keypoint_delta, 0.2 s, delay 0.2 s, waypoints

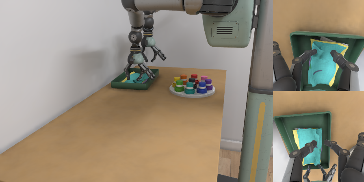R 66 323 1542, 0 100 0, 96 0 -29, 18, tips 0 -13 145, 23 102 129, 0 23 146, -23 102 129. L -18 386 1350, -3 100 0, -95 -3 30, 38, tips 0 44 145, 23 -103 129, 0 -12 147, -23 -103 129. Base. Camera 443, -1 33 95, 100 4 0

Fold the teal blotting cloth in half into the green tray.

R500500500496500502504500498t500500500i500500500m500500500r500500500 L501503500495500501504500498t500501500i500500500m500500500r500500500 B500500500
